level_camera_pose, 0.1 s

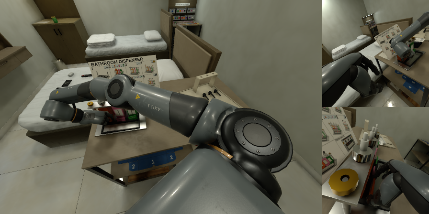R -311 502 355, 2 94 35, 100 -3 2, 28, tips 17 15 124, 26 75 125, 6 45 64, -14 43 57. L -629 261 149, 34 94 6, -15 12 -98, 12, tips 17 -26 124, 25 -67 125, 6 -44 75, -13 -40 66. Base. Head -38 48. Camera 565, 0 74 67, 100 0 0
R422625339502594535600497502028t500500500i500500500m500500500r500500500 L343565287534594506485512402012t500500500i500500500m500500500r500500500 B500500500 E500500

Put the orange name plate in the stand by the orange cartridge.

R423628340502594534600498502013t503517498i499484496 Lt501500500i500501500
